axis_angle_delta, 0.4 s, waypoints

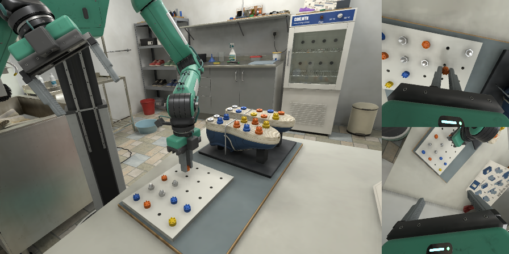R 517 12 365, 31 36 -88, 15 90 42, 110. L 428 248 64, 0 0 -100, -37 93 0, 17. Base. Camera 952 9 439, -82 42 -38, 48 88 -7

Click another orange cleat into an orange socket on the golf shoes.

right position: 0.0 0.1 0.0
left position: -0.1 10.6 12.4; rotation: 0.05 0.87 -0.48 0.1; gripper: 0.0
base: 0.0 0.0 0.0
